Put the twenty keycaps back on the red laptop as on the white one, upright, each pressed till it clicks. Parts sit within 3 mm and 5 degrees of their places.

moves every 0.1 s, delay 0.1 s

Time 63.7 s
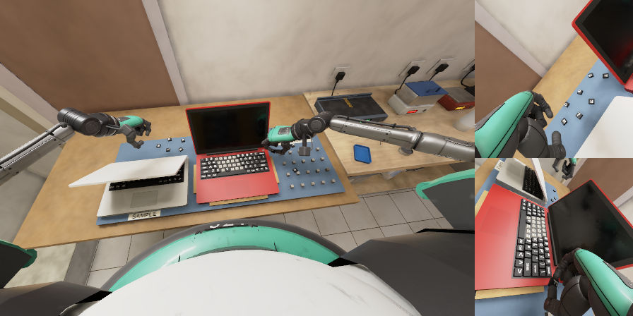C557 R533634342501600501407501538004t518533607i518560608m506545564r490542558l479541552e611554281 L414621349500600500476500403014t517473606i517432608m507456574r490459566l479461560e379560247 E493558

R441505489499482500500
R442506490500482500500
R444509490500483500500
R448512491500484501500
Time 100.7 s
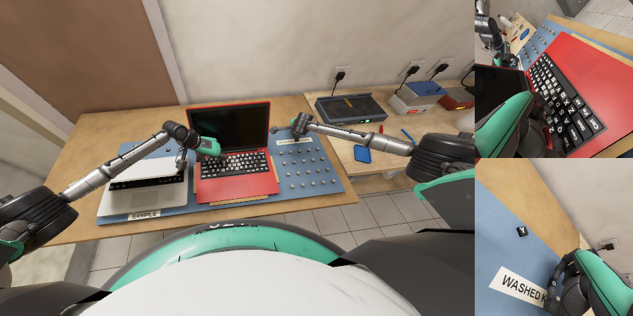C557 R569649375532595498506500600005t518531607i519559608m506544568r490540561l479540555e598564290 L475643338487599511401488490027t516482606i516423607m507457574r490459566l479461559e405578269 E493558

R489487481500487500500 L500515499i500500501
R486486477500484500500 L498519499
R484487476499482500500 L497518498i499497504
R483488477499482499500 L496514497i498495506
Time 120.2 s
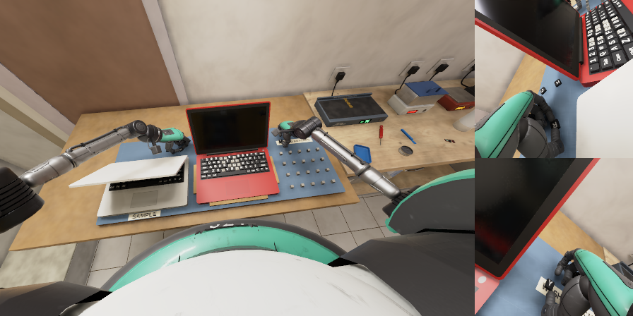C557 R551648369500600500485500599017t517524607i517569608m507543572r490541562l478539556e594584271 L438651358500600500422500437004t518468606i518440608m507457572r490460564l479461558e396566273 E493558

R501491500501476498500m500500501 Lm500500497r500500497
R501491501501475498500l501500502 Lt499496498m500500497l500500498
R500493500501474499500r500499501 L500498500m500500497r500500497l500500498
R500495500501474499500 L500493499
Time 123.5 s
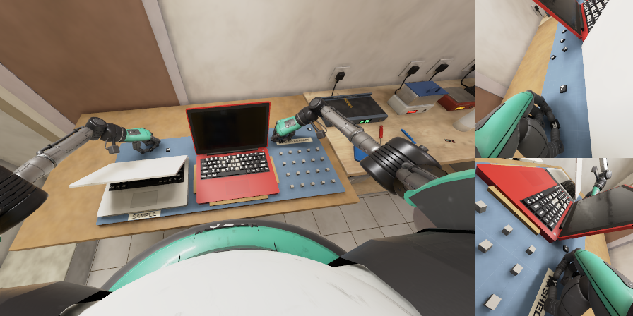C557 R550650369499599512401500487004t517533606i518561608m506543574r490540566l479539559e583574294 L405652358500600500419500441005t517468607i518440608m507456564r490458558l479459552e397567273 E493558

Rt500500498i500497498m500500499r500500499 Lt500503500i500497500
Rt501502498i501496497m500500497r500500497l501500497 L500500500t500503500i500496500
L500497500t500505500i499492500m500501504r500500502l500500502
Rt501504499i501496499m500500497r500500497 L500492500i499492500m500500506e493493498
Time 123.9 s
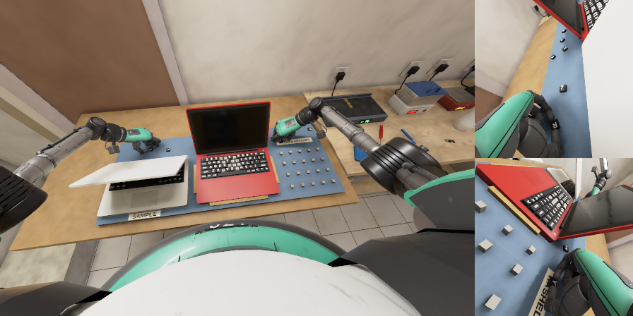C557 R550651369499599512401500487004t517532606i518560608m506543573r490540565l479539559e583574293 L405652358500600500419500441009t517471607i518438608m507456564r490458558l479459552e397566273 E493558

Rt500503499m500500497r500500497l500500498 L500489500500497500500t500502500i499496500m500501507r500501506l500501505
Rm500500497l500500498 L500490500501491500500m500500506
R500498500m500500497r500500497l500500498 L499492500501485501500i500501500r500501505l500500503
R500494500m500500497r500500497l501501498 L499491500501479502500i500501500r500500502l500500502
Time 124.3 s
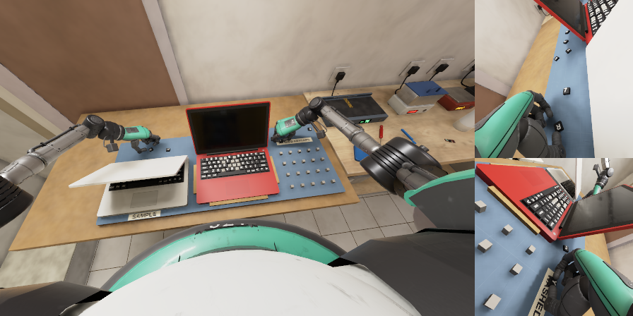C557 R550650369499599512401500487004t518533606i518560608m506543569r490540561l479539556e583574293 L405648358500600500423500437015t517474607i517431608m507457572r490459563l478460557e393564271 E493558

R502488493 L500491501501475502500m500500501r500500502
R505483481i500496498m500500497r500501498l500501498 L501492500502474502500l501501502
R504480466 L501493500502474501500l501501501
R494477454 L500494500502474501500
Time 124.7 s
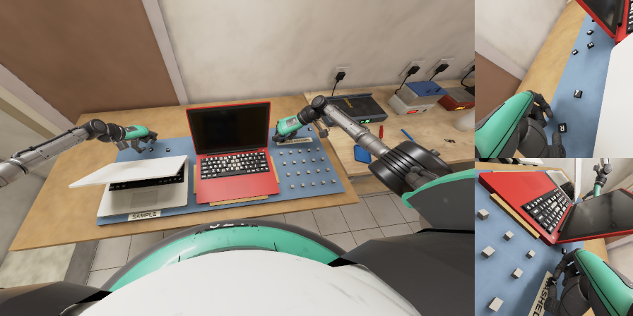C557 R551646366499599512401501487004t518532606i518560608m506543566r490540559l479540553e589574289 L404645358496600501446499416015t517474607i517432608m507456574r490460566l478460559e386559263 E493558

R478478450m500501499r500502499l500501499e537493466 L500497500501474501500
R462483456 L500498500500474502500
R449490467499500501500 L499500501500474502500
R441495479 L499501502501473503500
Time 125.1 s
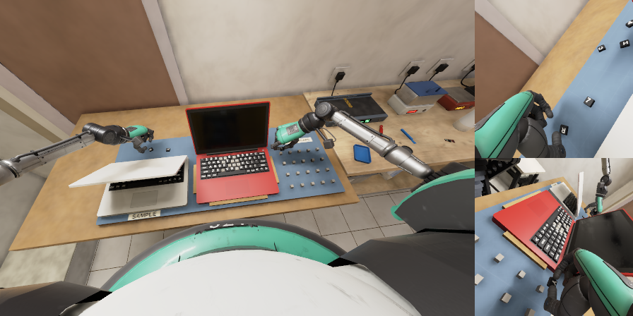C557 R543638348499599513401501487004t518532607i518560608m506544564r490542557l478541552e603572277 L404643359494600501479499402014t517474607i517432608m507457574r490460566l479461559e383556262 E493558

R437499487500501501500 L500502501501473503500
R436501490 L500502500501474503500
R438503491500501501500 L500503498500475502500
R442504494500501500500 L500505496500476502500e508508507
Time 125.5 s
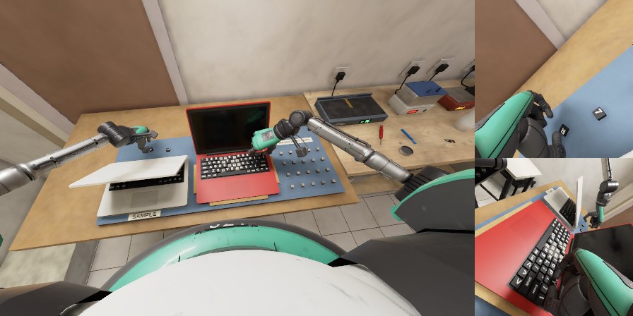C557 R519637341499599512401500488004t518532607i518560608m506544564r490542557l478541552e596578278 L405644358491600498515500401014t517474607i517432608m507456574r490460566l479461559e385561261 E493558

R451508496500501500500 L501507494499479502500
R461510498 L501506495499483502500
R475509500 L501504495499489501500
R488504500 L501502498500495501500
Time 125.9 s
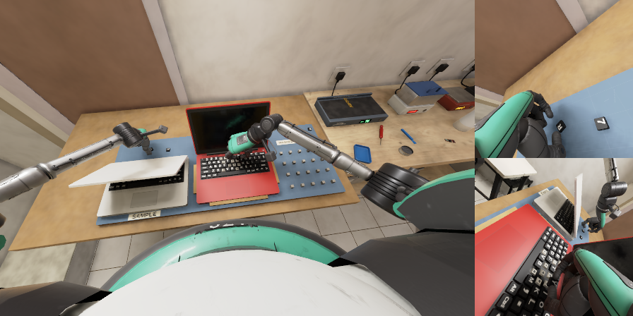C557 R499640339499599512401501489004t518532607i518560608m506544564r490542557l478541552e584583283 L405646356490599495543500410014t517474607i517432608m507457574r490460566l479461559e388564264 E493558

R498501500 L500500499
hold
R501500500500501500500 L500499499500500500500
L500500500
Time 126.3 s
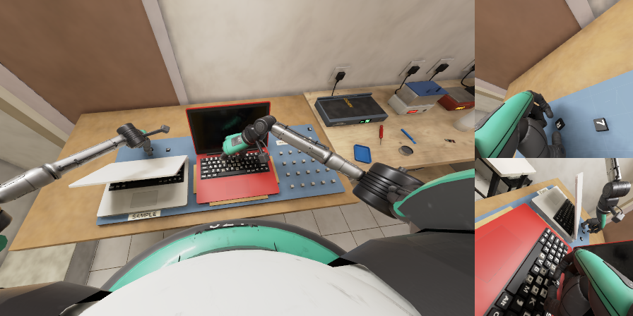C557 R496641339499599512401500489004t518532607i518560608m506544564r490542557l478541552e581584284 L405647356489599494547500412014t517474607i517432608m507457574r490460566l479461559e389564264 E493558

hold
R500500500 Lt500497500i500503500
R498503500500499500500 L499505502t500498499i500502499
R496507501500498500500 L497510505t500496498i501504498m500500498r500500497l500499498
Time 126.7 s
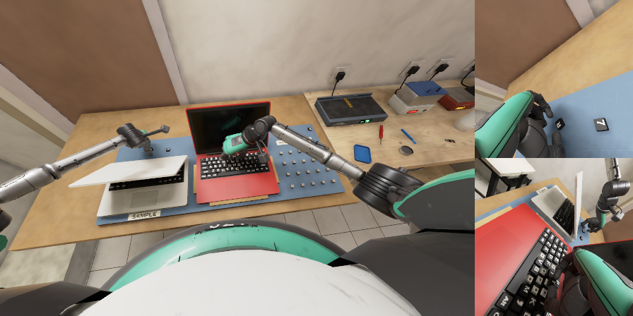C557 R496642339499599512401500490004t518532607i518560608m506544564r490542557l478541552e581584284 L405647356489599494547500412014t517474607i517432608m507457574r490460566l479461559e389564264 E493558

R496508501 L497511504t500499500i500501500m500500501r501500500l501500500
R498506501 L499509502t500499500i500502500m499500500r500500499
R500503500 Li500500501m500500501r500500501l500500501
Li500501500
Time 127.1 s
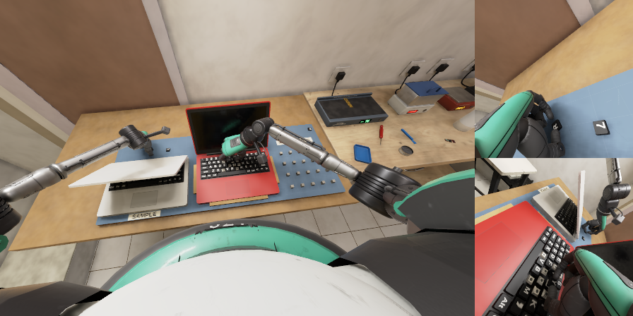C557 R495644340499599512401500488004t518532607i518560608m506544564r490542557l478541552e579584284 L404651357489599494547500412010t517471606i518435607m506457574r490460565l479461559e391566265 E493558

Lt500497499i500503499m500500498r500500498l500500498
Li500504499m500500497r500500497
Lt500500501i500500501m500500501r500500501l500500501
Rt500502499i501498499 Lt500497501i500503501
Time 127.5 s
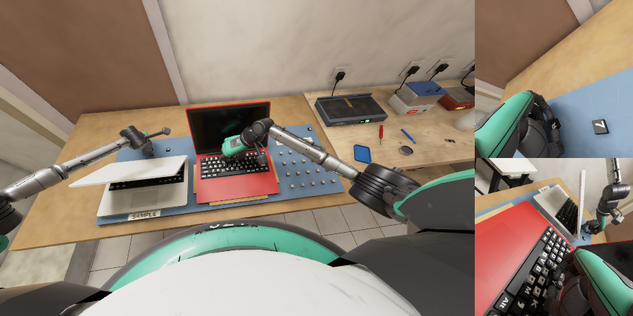C557 R495645340499599512401500488004t518532607i518560608m506544564r490542557l478541552e579585284 L404651357489599494547500412006t517469606i518438607m506457572r490460564l479461558e391566266 E493558

Rt500501500i500499500 Li500504501l500500502
R500499500t500499500i500501500 Lt500496500
Rt500498500i499502500 Lt500501500i500501500
Rt500497500i499503500 Lt501498498i501502498m500500499r500500499l500500499
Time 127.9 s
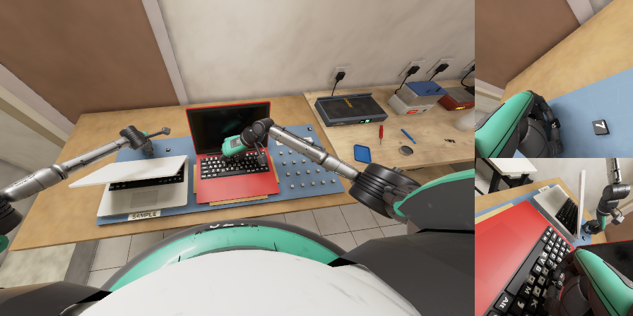C557 R495644340499599512401500488005t518532607i518560608m506544564r490542557l478541552e579585284 L404651357489599494547500412004t517467607i518440608m507457574r490460566l479461560e391566266 E493558

Rt499493500i499507499m500499504r500498502l500499501 Lt501497497i501503497m500500497r500500497l501500497
R501499500t499489500i499512499m500500506r500499504l500500503 Lt501496498i501504498
R502497500t498488501i498513499m500499507l500499504 Lm500500497r500500497
R505496500501500498500t499492500i499509500m500500506r500500502 Lt500496499m500500497r500500497l500500498
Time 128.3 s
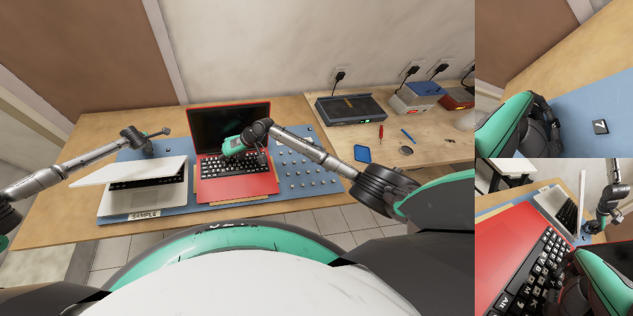C557 R495644340499599512401500488015t517525607i517567608m506544567r490541559l478541553e579584284 L404651357489599494547500412004t518467606i518440607m507457572r490460564l479461557e391566266 E493558

R509495501501500496500r500500502 Lm500500497l500500498
R512496502501500494500m500500503l501498503 L500498500m500500497r500500497l500500498
R513497502500500494500r500500502 L500494500t500496498m500500497r500500497l501499498
R513499501500500494500r500500502l501499503 L503489500500503500500
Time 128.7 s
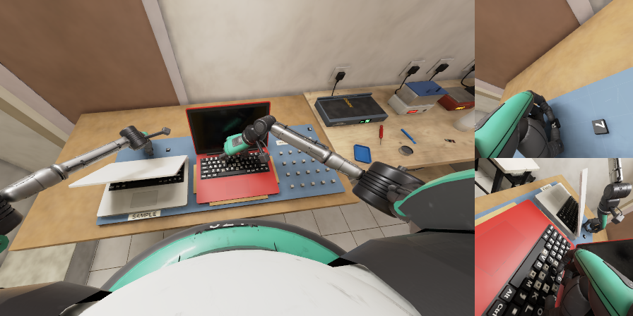C557 R498643340504599513401505488027t516517607i516576607m506543573r490541562l478540556e581583285 L404651357489599494547500412004t518467607i519440608m507457568r490460561l479461555e391566266 E493558

R510500501500500495500 L507486500500507500500m500499498r500499498l500499498
R507501501r500500502 L514483499500511500500
R503502500 L519480498500515500500
R501505500 L522479496500518500500m500500499r499499499l500499499
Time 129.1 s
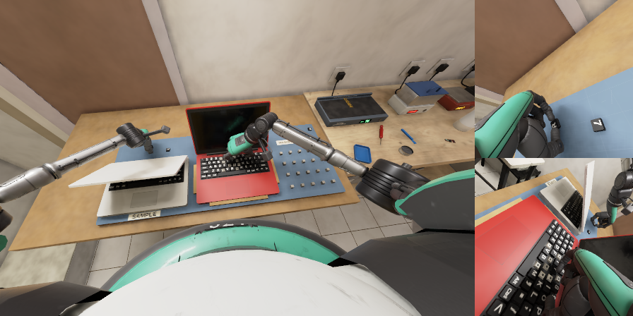C557 R502643341510599513401512488027t516517607i516576607m506543574r490541564l479539559e582582285 L407646357489599495540500408005t518467606i519440608m507456566r490459558l479460553e389564264 E493558

R500509500r500499501 L524480493499519500500
R500513500 L525483490499519500500
R501517499 L525485489500519499500
R503518499 L524487488500519499500e491488493
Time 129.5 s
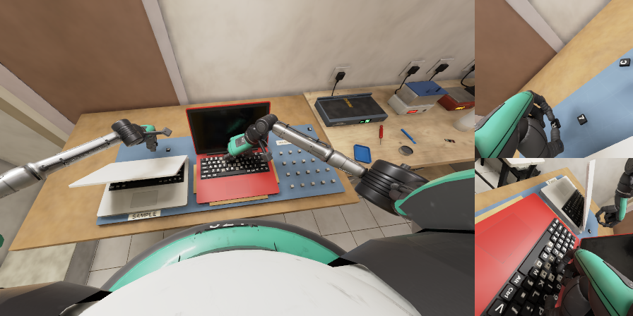C557 R502644341509599513401511488026t516517607i517574605m506543574r491540566l479539559e582583285 L416638355487599498515500401005t518467606i519440608m507456565r490458557l478459552e385560261 E493558

R504516499i499504505 L525487488499520500500
R504507499i499506506 L525488488499520500500
R504493499i498506507 L525489488499519499500
R510483498500503497500i498507507 L526490488499519499500
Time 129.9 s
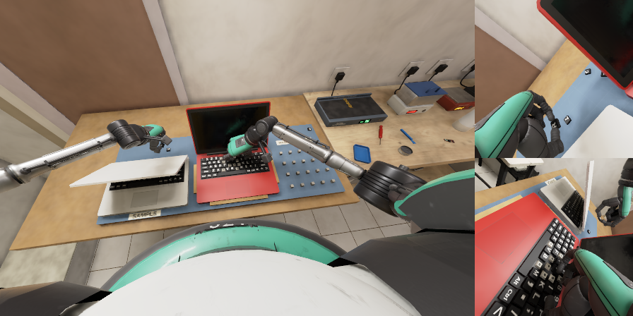C557 R502645342507599513401509488026t516517607i517573604m506543574r491540566l479539559e582583286 L426632350487599502488500401005t518467606i519440608m507456565r490458557l478459552e381556259 E493558

R519479497500508498500 L526489487500519500500
R534480497499516500500i500499499 L526489486500519500500
R547482499499522501500i501497497 L527489486500519500500
R555485502498527502500e543482476 L528491488499520500500
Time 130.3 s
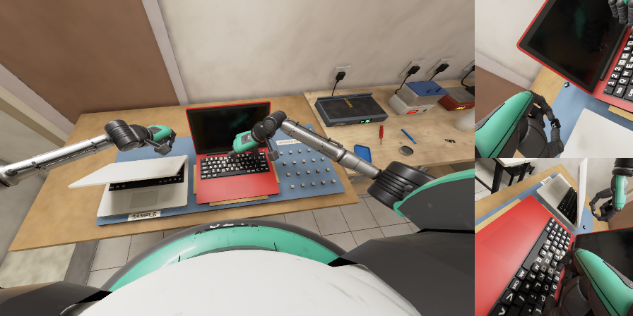C557 R510638340511599512401511499029t516517607i515579610m506543574r491540566l479539559e590580282 L436628344488599505462500408005t518467606i519440608m507456565r490458557l478459552e380553256 E493558

R557489506498528502500 L529492490499520499500
R557493512498529503500 L530494493499519499500
R555497517499529503500 L531497495500519500500
R553500521499530502500 L532499497500519500500e508500517
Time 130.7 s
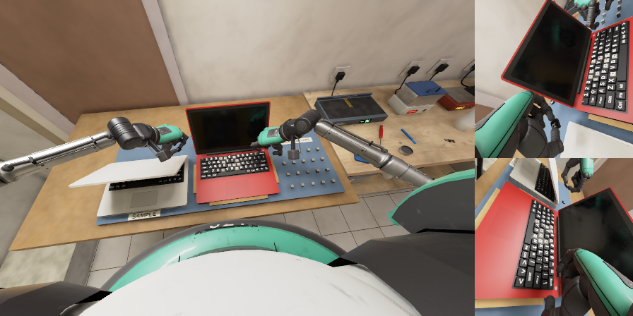C557 R529634341511599506405509531027t516517607i516577608m506543574r491540566l479539559e605573272 L446625340490599507441500419005t518467606i519440608m507456565r490458557l478459552e380552259 E493558

R551502526499530502500 L531501498500519500500
R548504531500529503500 L531504499499519499500
R546506534501529503500 L531509499499518499500
R544508536501529502500 L531513498500518500500
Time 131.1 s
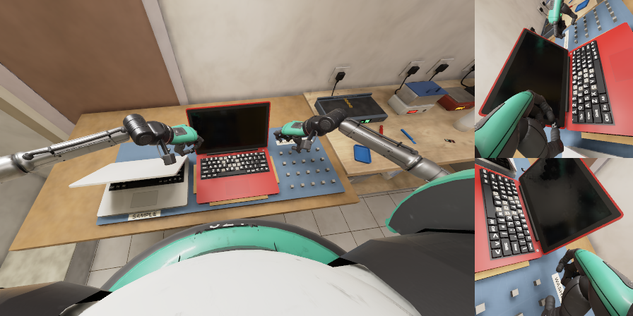C557 R553634352508600500430506571027t516517607i516577608m506543574r491540566l479539559e611569267 L461625339493599510419500441005t518467606i519440608m507456565r490458557l478459552e384553266 E493558

R542509538501530502500 L530515498500518500500
R541509539501530502500 L529517498500518500500
R540510539501529502500 L528519499500517500500
R539512538502528502500 L527520500500516500500
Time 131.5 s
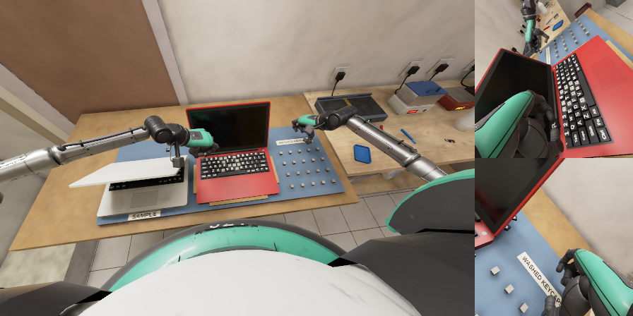C557 R570638367503600498464503593027t516517607i516577608m506543574r491540566l479539559e608572269 L473631338495599511407500463005t518467606i519440608m507456565r490458557l478459552e391557273 E493558

R536516535502526501500 L525520502500515499500
R531517531502523501500 L521518503500513499500
R524516525502518500500 L517515503500510500500
R515512516501512500500 L511509503500507500500
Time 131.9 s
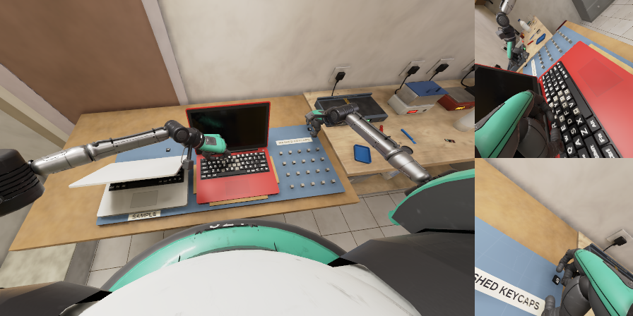C557 R585643381500600499500501600027t516517607i516577608m506543574r491540566l479539559e600576276 L483639338498599511401500483005t518467606i519440608m507456565r490458557l478459552e400562279 E493558

R506506507501506499500 L505504501
hold
hold
hold
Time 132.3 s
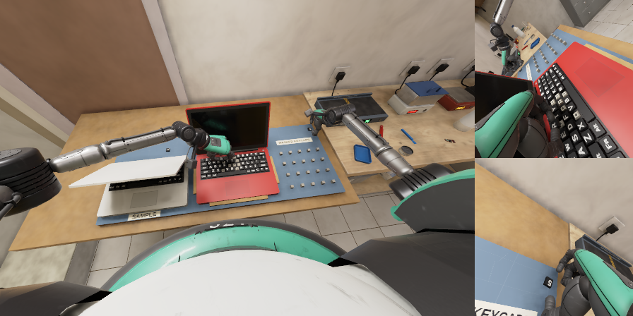C557 R589647385500600500512500599027t516517607i516577608m506543574r491540566l479539559e596577279 L486642339499599512401500489005t518467606i519440608m507456565r490458557l478459552e403564281 E493558

hold
hold
R500505504500498500500t501506500i501494500 L503505500e503499503
R500509506500497500500t501511500i501489500 L505509501500501500500
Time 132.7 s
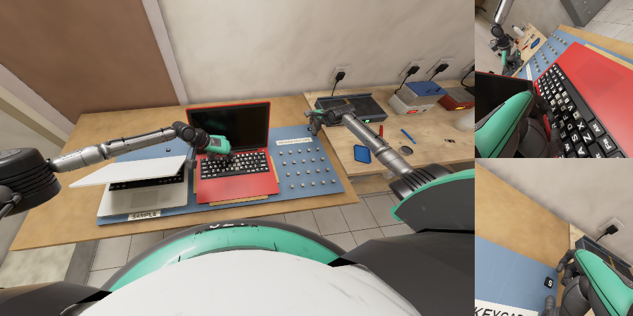C557 R589647385500600500511500599027t516517607i516577608m506543574r491540566l479539559e596577279 L486642339499599512401500489005t518467606i519440608m507456565r490458557l478459552e403564281 E493558

R500510505t501512500i501488500 L504509501
R500508502i501495500 L501506501
R500505500t500499500 L500504500
R500501500t500496499i501497499m500500498r500500499l500501499
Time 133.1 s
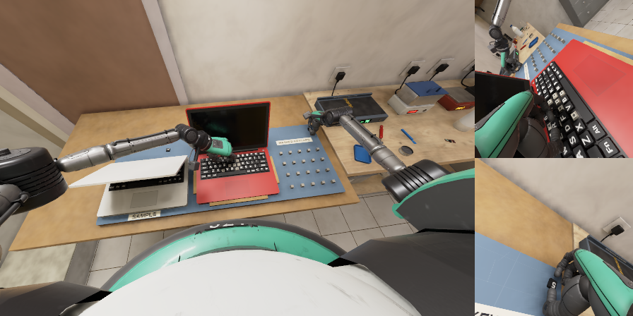C557 R589651387500600500509500600010t517529607i518566608m506543574r491540566l479539559e593578282 L488645339499599512401500490005t518468607i519440607m507456565r490458557l478459552e405564282 E493558

Rt500497500i500498500m499500500r499500500l500500501
Rt500503500
Rm500500501r500500501l500500501
Rt500505500i500495500 Lt500498499i500502499
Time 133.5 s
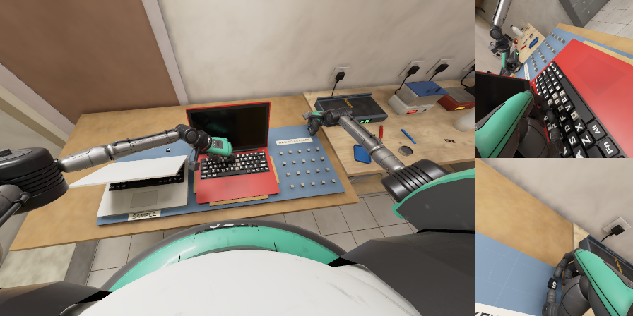C557 R589651387500600500509500600011t517528607i518564608m506543574r490540566l479539560e593578282 L488645339499599512401500490005t518468607i519440607m507456565r490458557l478459552e405565282 E493558

Rt500504500 L500500499t500499500i500500501
Ri500495500 Lt500501500i500499500
Rt500503500i500495500 Lt500502500i500498500
Rt500498499i500499499 L500500500t500503500i500497500
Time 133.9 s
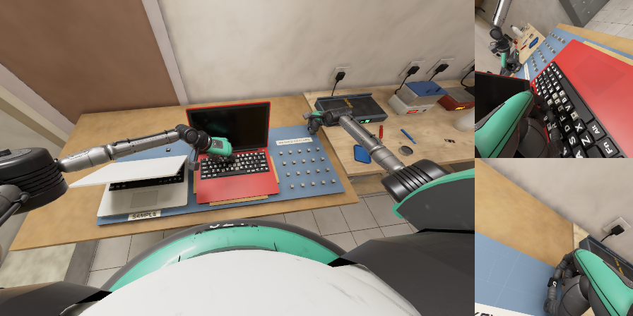C557 R589651387500600500509500600005t517532607i518560608m506543574r490540566l479539560e593578282 L488645339499599512401500490005t518468607i518440607m507456565r490458557l478459552e405565282 E493558

Rt501501498i501497498m500500499r500500498l500500499 Lt500503500i500496500
Rt501503498m500500497r500500497l501500497 L499498500t499508500i498489500m500501504r500500502l500501502
Ri501497499 L498497500500500501500t498512500i497483500m500500506r500500504l501503503
Ri501496499m500500497r500500497l501500497 L495496500500500503500i498487500m500500506r500501503l501502504
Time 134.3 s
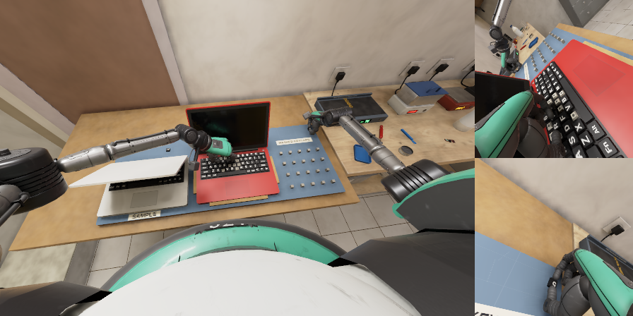C557 R589651387500600500509500600004t518531606i519559608m506543572r490540564l479539558e593578282 L487645339499599512401500490015t517474607i518432607m507456567r490459558l478459553e405564282 E493558

Rm500500497r500500497l500500497 L492495499500500504500i499495500m500500505r501502504l501502503
Ri500495498m500500497 L488495499500500505500t500502500m500500504r500502504l500500502
Rm500500497r500500497l500500498 L486497498499500506500r500501503l500500502
R500498500 L487498498499500506500r500500502
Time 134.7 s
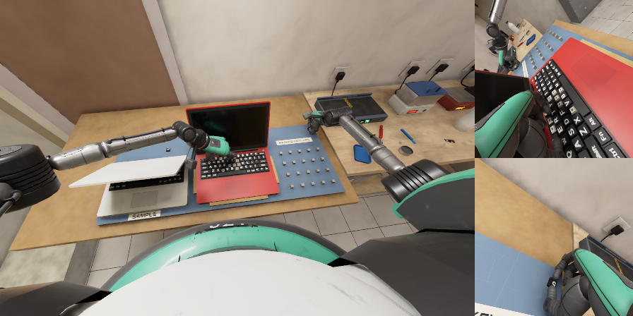C557 R589651387500600500509500600004t518532607i519559608m506543569r491540561l479539555e593578282 L483643339493599512401494490027t516482607i516423607m507456573r490461563l479461557e404562282 E493558

R500494500m500500497r500501498l500501498 L490499499499500505500l501500502
R498490499500496500500 L494500500500500504500r500499501
R493489497500490500500 L497503499500500502500r500499501
R487489494499484500500t499503498m500501499r499501499l500501499 L499506499l500500501
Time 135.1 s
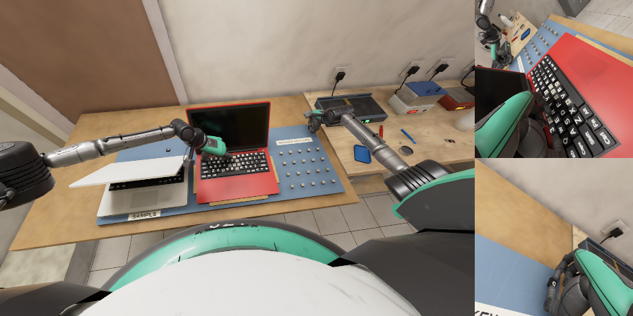C557 R589649387500600500507500600004t518532607i518559608m506543566r491541559l479540553e594577281 L480643338487599511401488490028t516483607i516424607m507456574r490460565l479461559e402561283 E493558

R483488492500478500500 L500510499r500500501
R481489491500475500500 L500513500
R480491490500473500500 L499518499i500499502
R479494491499473500500 L497519498i499497504
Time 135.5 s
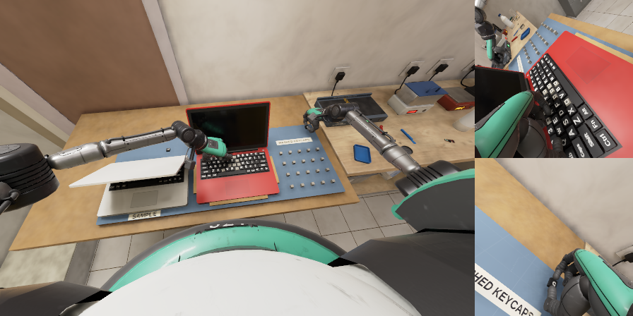C557 R582644384501600500475500597005t518532607i518559608m506544565r490541558l478541552e598575280 L480645339488599512401489490026t516483607i517426604m507456574r490460566l479461559e403562283 E493558

R479497492499473501500
R479499493499473501500 L495508497i498493507
R479500493500473500500 L495494497i498492508
R479500492500473500500 L491482497i498492508e490487500
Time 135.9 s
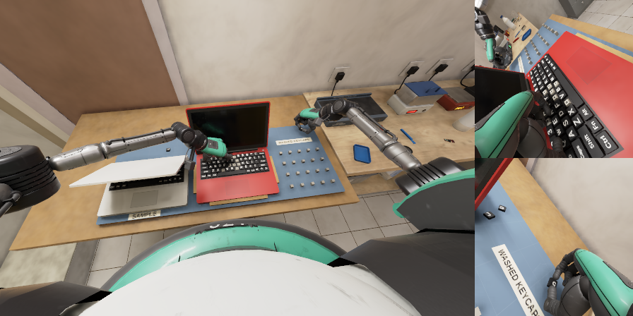C557 R574642381500600500445500583005t518532607i518559608m506544565r490541558l478541552e597574282 L480645339489599512401491490026t516483607i517427604m507456574r490460566l479461560e403563283 E493558

R479500490500473500500 L484475496499500501500e483483496
R480499490500473500500 L473470497498499499500i500501499
R479499490500473500500 L461467498498498498500i501504497
R479500490500473500500 L451469500498497497500i501504497
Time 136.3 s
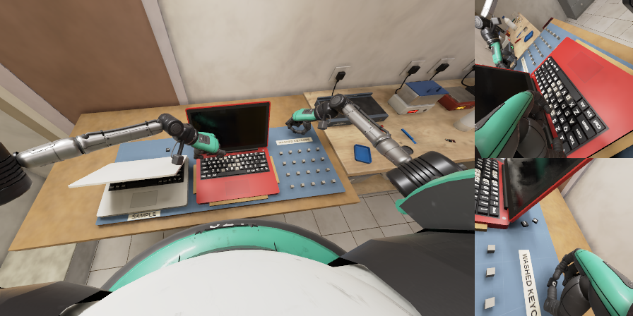C557 R565642376500600500415500553005t518532607i518559608m506544565r490541558l478541552e594574284 L472635337489599509401490489029t516483607i515421610m507456574r490460566l479461560e397557280 E493558

R479502490499473500500 L444477500497496497500i501502498
R479504490499473500500 L443492503496495496500
R479506491500474500500 L444506511497494496500
R480509490500475500500 L448518520497493496500
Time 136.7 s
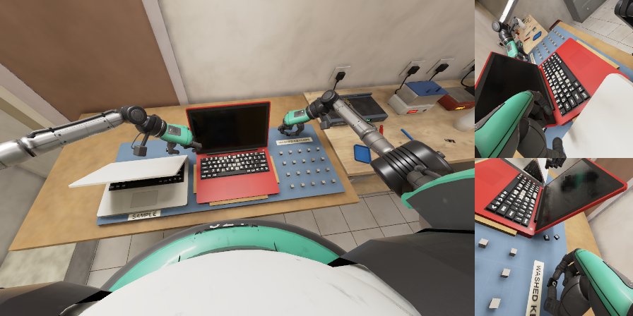C557 R557643372500600500402500518005t518532607i518559608m506544565r490541558l478541552e588574291 L450628339493600505402494484028t516483607i516424608m507456574r490460566l479461560e386551270 E493558

R482511491500477500500 L453525528497493496500e509510508
R487512494499482499500 L460529532498493497500
R494512497 L463530532499493498500
R499510499 L468528527499494498500
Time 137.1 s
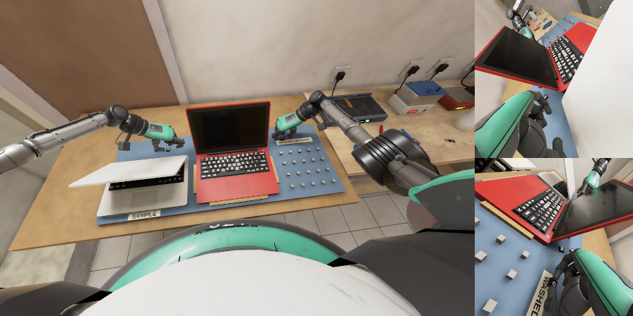C557 R551647369500600500400500491005t518532607i518559608m506544565r490541558l478541552e579572297 L434637348498600501403498475028t516483607i517424608m507456574r490460566l479461560e388555271 E493558

R501509499500500500500 L474523520499495499500
R500505500 L484515512500497500500
L492507506
R500501500
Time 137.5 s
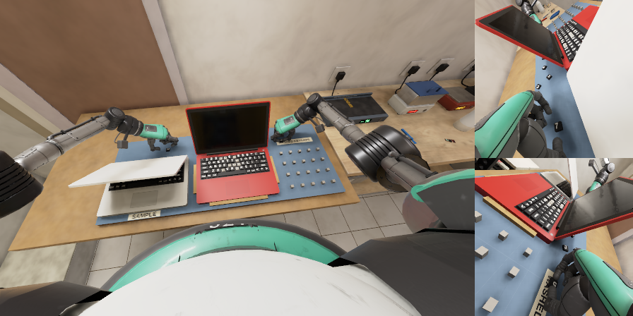C557 R550650369500600500401500489005t518532607i518559608m506544565r490541558l478541552e575571299 L423647357500600500405500469028t516483607i517424608m507456574r490460566l479461560e397562278 E493558

hold
L500500500500499500500
hold
L501500500500500500500
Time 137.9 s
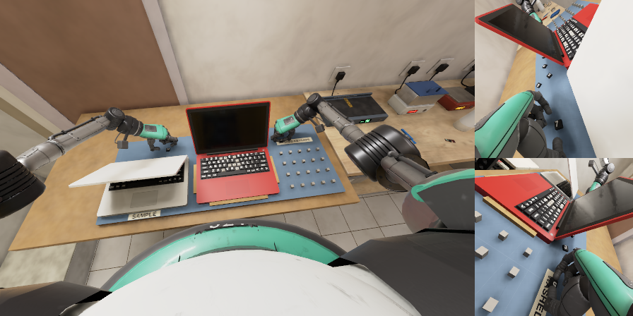C557 R550650369500600500401500489005t518532607i518559608m506544565r490541558l478541552e575571299 L423647357500600500405500468028t516483607i517424608m507456574r490460566l479461560e398562278 E493558

hold
hold
hold
L501499501
hold
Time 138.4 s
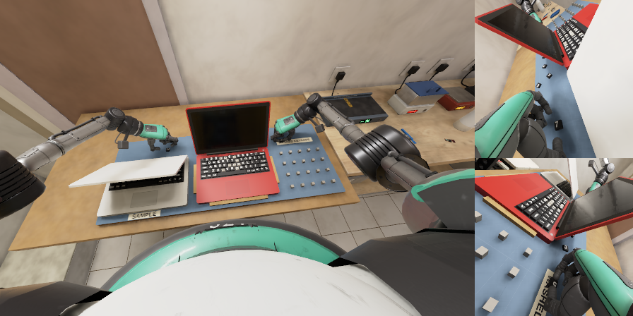C557 R550650369500600500401500489005t518532607i518559608m506544565r490541558l478541552e575571299 L423647357500600500405500468028t516483607i517424608m507456574r490460566l479461560e398562278 E493558

hold
hold
L502506501500499500500t501494500i500506500
L503511502500498500500t501489500i501511500
L503512501t500497499i500502499r500500499l500500499
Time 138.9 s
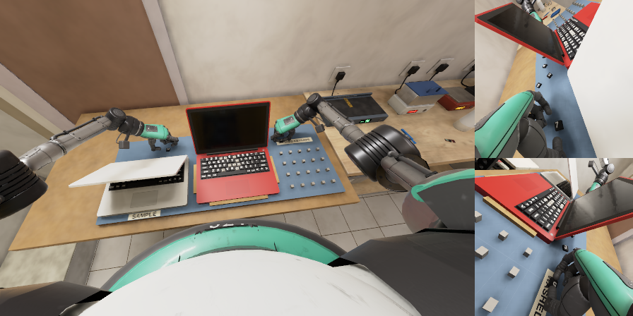C557 R550650369500600500401500489005t518532607i518559608m506544565r490541558l478541552e575571300 L424648358500600500405500467024t516480607i517427608m507456574r490460566l479461560e399562278 E493558

L501508501t500502500i500501500r499500500l500499500
L500505500t500499500i500503500
Lt500501500i500501500l500500501
Lt500498499i501504499m500500499r500500499l500500499
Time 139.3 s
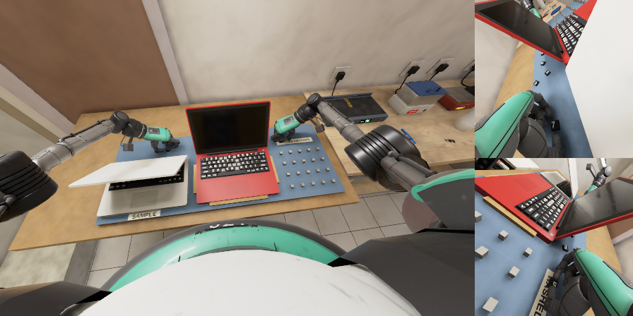C557 R550650369500600500401500489005t518532607i518559608m506544565r490541558l478541552e575571299 L425651358500600500406500466018t517477607i517432608m507456574r489460566l479461559e401564279 E493558

Lt501497499i501505499m500500497r501500497l501500497
hold
Lm500500497r500500497l501499497
Lt500499501i499499501m500500503r500500502l500500502
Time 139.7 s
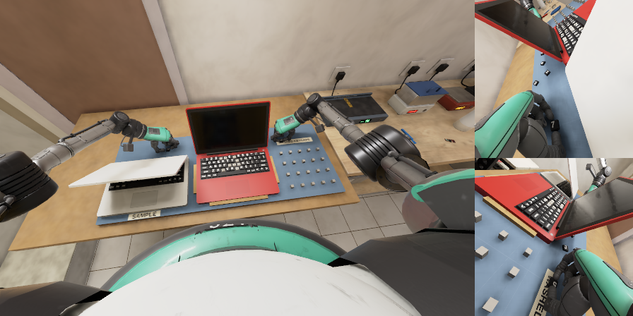C557 R550650369500600500401500489005t518532607i518559608m506544565r490541558l478541552e575571299 L424651358500600500406500466012t517474606i518436607m507456571r490460563l479461557e401564279 E493558

L499499501i500499501
Lt500499500i500498501r500500502l500501503
Lr500500501
Lt500499500
hold
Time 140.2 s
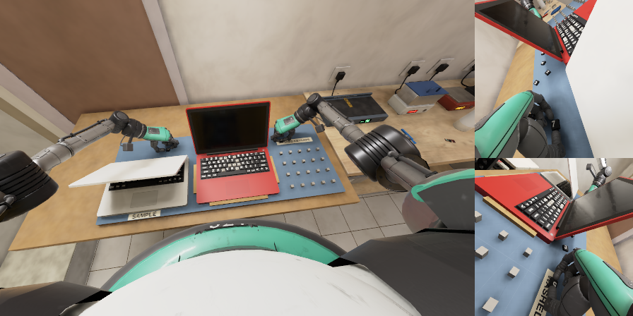C557 R550650369500600500401500489005t518532607i518559608m506544565r490541558l478541552e575571299 L424651358500600500406500466011t517472606i518435608m507456574r490460566l479461559e401564279 E493558

hold
Rt499501499i500497499 L501500500t500495500i500505500
Rt501500500i500499500
R500500500t500499500i500501500 L501500499i500505500
Rt500498500i500502500 Lt500498500i500505500
Rt500497500i500503500 Lt500502499i500501499
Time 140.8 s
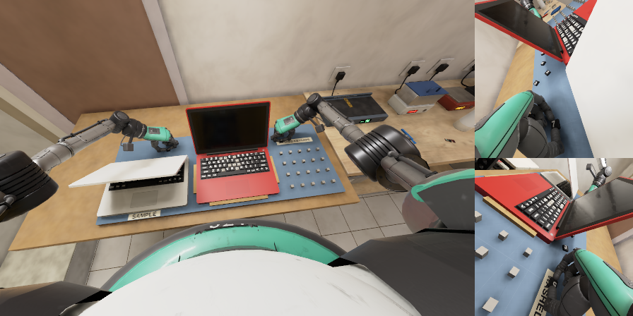C557 R550650369500600500401500489005t518532607i518559608m506544565r490541558l478541552e575571299 L424651358500600500406500467005t517468607i518439608m507456574r490460566l479461559e401564279 E493558

R500499500t500496500i500504500 Lt500500498i500503498m500500498r500499498l500500499
R500495500t500495500i499509500m500499504r500500502l500499502 Lt501498498i501503498m500500497r500500497l501500497
R500490500501501500500t500497500i499507500m500500506r500498503l501498503 Li501504499m500500497
R501490500502505500500t499499500i499504500m500500506r500499506l501498506 Lt500497499m500500497r500500497
